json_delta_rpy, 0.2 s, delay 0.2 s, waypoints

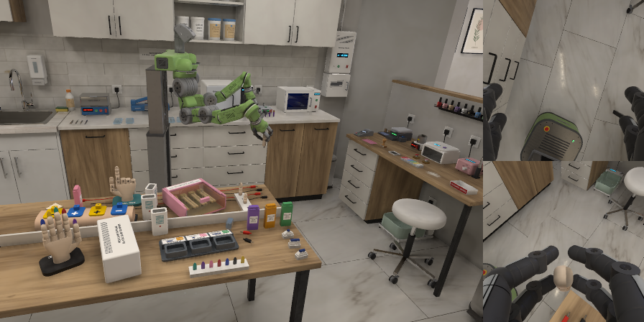R 545 -437 286, 45 52 -73, 76 -65 1, 9, tips 19 -12 147, 18 13 147, -18 15 147, -18 -15 147. L 542 283 261, 27 2 -96, 45 -89 10, 126, tips 18 74 147, 18 -74 147, -18 -74 147, -18 74 147. Base. Camera 272 -2145 836, 8 92 -38, 100 -7 5

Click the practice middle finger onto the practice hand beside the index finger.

{"right": {"position": {"x": 2.9, "y": 13.8, "z": 7.0}, "rotation": {"roll": 0.5, "pitch": -0.2, "yaw": 5.0}, "middle": {"middle_x": 0.0, "middle_y": -15.0, "middle_z": -6.0}, "ring": {"ring_x": 0.0, "ring_y": 14.0, "ring_z": -5.0}}, "left": {"position": {"x": -0.2, "y": -0.1, "z": 0.1}, "rotation": {"roll": -0.2, "pitch": 0.5, "yaw": 0.0}}, "base": {"forward": -0.4, "left": -0.1, "turn_left": 0.0}}
